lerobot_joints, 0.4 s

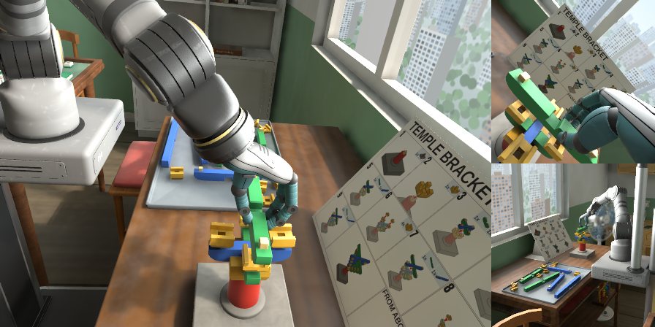R joints 66 37 23 79 22 45 -65, 466 -352 219, 0 1 -100, 100 3 0, 13, tips 13 26 104, 20 51 105, 5 51 106. Torso joints 588. Base. Camera 398 -684 493, 11 85 -51, 99 -7 10
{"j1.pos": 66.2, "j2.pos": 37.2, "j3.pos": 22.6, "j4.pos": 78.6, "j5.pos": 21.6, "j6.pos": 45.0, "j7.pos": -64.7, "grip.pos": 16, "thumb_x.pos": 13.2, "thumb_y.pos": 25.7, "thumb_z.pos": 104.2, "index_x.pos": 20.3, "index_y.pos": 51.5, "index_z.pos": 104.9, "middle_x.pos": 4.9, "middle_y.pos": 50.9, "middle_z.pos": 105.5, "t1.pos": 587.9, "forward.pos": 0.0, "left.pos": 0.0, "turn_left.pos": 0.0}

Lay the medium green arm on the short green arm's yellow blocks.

{"j1.pos": 66.1, "j2.pos": 37.1, "j3.pos": 22.6, "j4.pos": 78.8, "j5.pos": 21.6, "j6.pos": 44.8, "j7.pos": -64.5, "grip.pos": 0, "thumb_x.pos": 14.0, "thumb_y.pos": 40.9, "thumb_z.pos": 98.9, "index_x.pos": 19.1, "index_y.pos": 44.3, "index_z.pos": 102.5, "middle_x.pos": 4.5, "middle_y.pos": 42.4, "middle_z.pos": 102.1, "t1.pos": 587.9, "forward.pos": 0.0, "left.pos": 0.0, "turn_left.pos": 0.0}
